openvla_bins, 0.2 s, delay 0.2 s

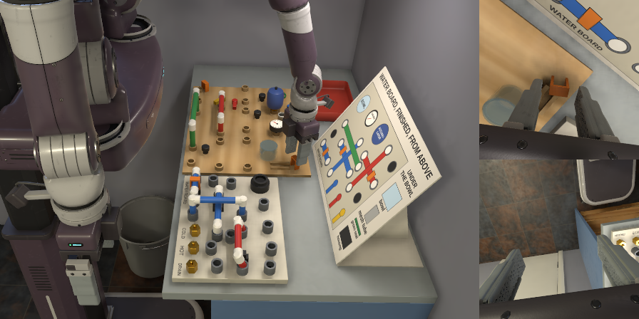R -213 161 710, -4 77 63, -2 -63 77, 94. L 149 -13 1250, -4 77 63, 44 58 -68, 44. Base. Camera 828, 4 -77 -63

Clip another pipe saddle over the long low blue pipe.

128 128 128 128 128 128 255 128 130 130 128 128 128 119 128 128 128
